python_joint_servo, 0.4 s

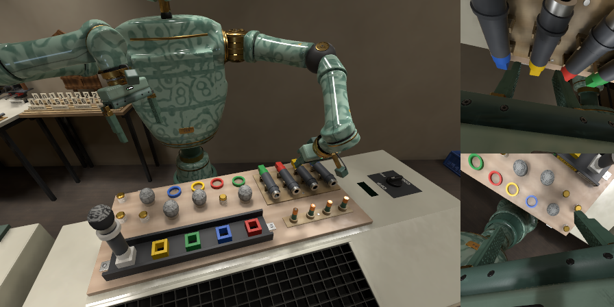R joints 99 41 -81 129 128 -108 78, 359 -111 265, 13 14 -98, 71 -70 0, 110. L joints 92 49 -117 73 146 -112 57, 404 389 70, -54 0 -84, 0 -100 0, 51. Torso joints 409. Base. Camera 902 18 523, -80 17 -58, 23 97 -4
right.servo_j([1.724, 0.716, -1.412, 2.258, 2.227, -1.886, 1.365])
right.gripper.move(0.110)
left.servo_j([1.598, 0.857, -2.048, 1.278, 2.549, -1.961, 0.991])
left.gripper.move(0.051)
torso.move(0.409)
base.move(0.000, 0.000, 0.000)

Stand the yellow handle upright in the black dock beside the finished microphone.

right.servo_j([1.725, 0.716, -1.412, 2.258, 2.227, -1.886, 1.366])
left.servo_j([1.538, 0.833, -2.027, 1.228, 2.505, -1.907, 0.943])
